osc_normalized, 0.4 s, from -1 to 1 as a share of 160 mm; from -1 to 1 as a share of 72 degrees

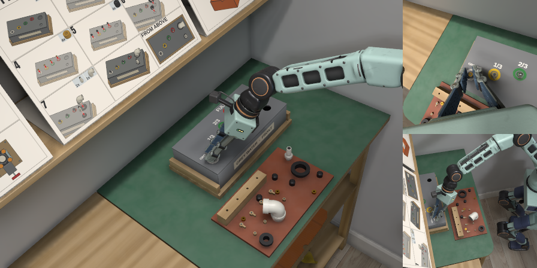R 612 336 922, 28 45 -85, 85 -52 1, 17. Base. Camera -160 704 1871, 64 -28 -71, -49 -87 -10

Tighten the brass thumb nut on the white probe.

[-0.003, 0.002, -0.004, -0.005, 0.005, -0.168, 1.00, 0.000, 0.000, 0.000]
